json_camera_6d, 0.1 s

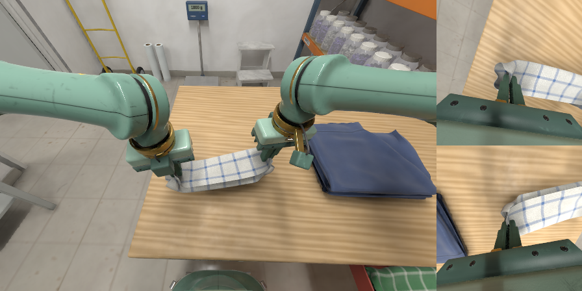R 123 26 412, -8 55 83, -98 11 -17, 4. L -101 61 387, 4 54 84, 98 -20 8, 4. Base. Head 0 52. Camera 1249, 0 -61 -79
{"right": {"position": [0.123, 0.026, 0.412], "rotation": [0.187, 0.827, -0.530, -0.979, 0.112, -0.170], "gripper": 0.004}, "left": {"position": [-0.101, 0.061, 0.387], "rotation": [-0.209, -0.819, 0.535, 0.977, -0.199, 0.078], "gripper": 0.004}, "base": [0.000, 0.000, 0.000], "head": [0.000, 0.909]}

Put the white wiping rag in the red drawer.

{"right": {"position": [0.123, 0.026, 0.412], "rotation": [0.187, 0.827, -0.530, -0.979, 0.112, -0.170], "gripper": 0.006}, "left": {"position": [-0.101, 0.061, 0.387], "rotation": [-0.210, -0.818, 0.535, 0.977, -0.199, 0.079], "gripper": 0.002}, "base": [-0.001, -0.001, -0.002], "head": [-0.002, 0.909]}
